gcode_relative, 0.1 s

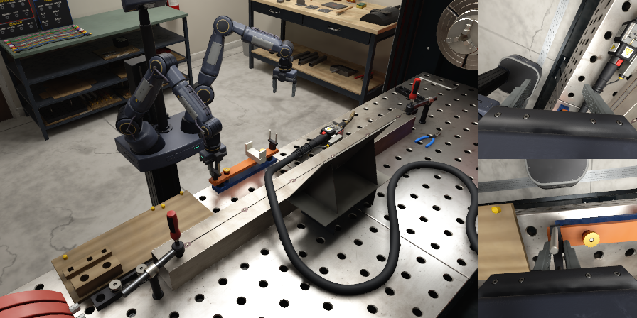R 418 -26 961, 0 0 -100, -1 100 0, 22. L 275 530 1100, 0 0 -100, 94 35 0, 92. Base. Camera 1516 -765 1988, -63 50 -59, 64 77 -2

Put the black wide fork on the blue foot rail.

T1 G91 G1 X0.0 Y0.0 Z-2.8 A0.0 B0.0 C0.0 S0.0
